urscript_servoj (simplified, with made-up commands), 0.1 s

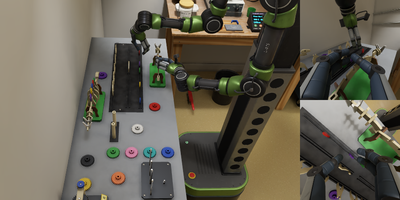R joints -1 4 91 -30 -76 -138, 502 -277 970, -19 -6 -98, -73 68 10, 32, tips 0 -25 146, 12 24 147, -12 24 147. L joints -34 -11 80 94 -52 -23, 411 -140 1008, 69 -72 -9, -72 -67 -17, 1, tips 0 11 146, 12 -10 147, -12 -6 145. Torso joints 830. Base. Camera 548 1067 1945, -6 -69 -72, -100 4 5
right: servoj([-0.0149, 0.0743, 1.5955, -0.5264, -1.3302, -2.4130])
right: rq_move(190)
right: set_thumb([0.000, -0.025, 0.146])
right: set_index([0.012, 0.024, 0.147])
right: set_middle([-0.012, 0.024, 0.147])
left: servoj([-0.5889, -0.1908, 1.3970, 1.6343, -0.9021, -0.4076])
left: rq_move(252)
left: set_thumb([0.000, 0.011, 0.146])
left: set_index([0.012, -0.010, 0.147])
left: set_middle([-0.012, -0.006, 0.145])
set_torso([0.830])
set_base([0.000, 0.000, 0.0000])

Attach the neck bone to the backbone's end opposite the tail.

right: servoj([-0.0897, 0.1642, 1.3958, -0.5037, -1.1059, -2.7150])
right: rq_move(191)
left: servoj([-0.4482, -0.2031, 1.4360, 1.6265, -0.9477, -0.4183])
left: rq_move(250)
left: set_thumb([0.000, 0.010, 0.146])
left: set_index([0.012, -0.009, 0.147])
left: set_middle([-0.012, -0.009, 0.147])
set_base([0.000, 0.000, 0.0002])
